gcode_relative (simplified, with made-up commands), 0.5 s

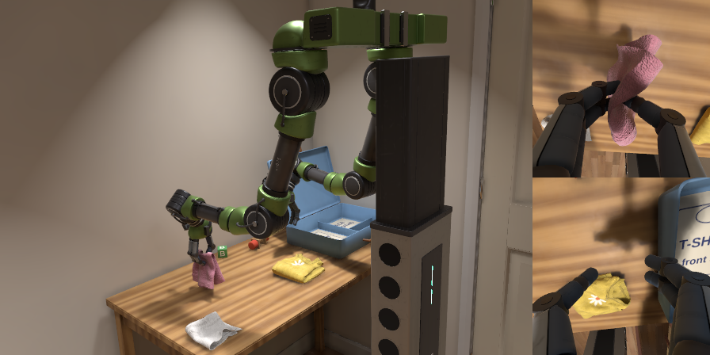R 542 -217 137, 0 0 -100, -9 -100 0, 60, tips 0 -39 145, 12 38 147, -12 38 147. L 546 218 127, 0 0 -100, 0 -100 0, 0, tips 0 6 141, 12 -7 144, -12 -8 144. Base. Camera -679 1142 782, 68 -70 -24, -72 -69 -5

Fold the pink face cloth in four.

T1 G91 G1 X0.0 Y0.0 Z0.0 A0.0 B0.0 C0.0 S60.5
T2 G91 G1 X0.1 Y18.9 Z-0.9 A6.0 B0.4 C0.0 S0.0
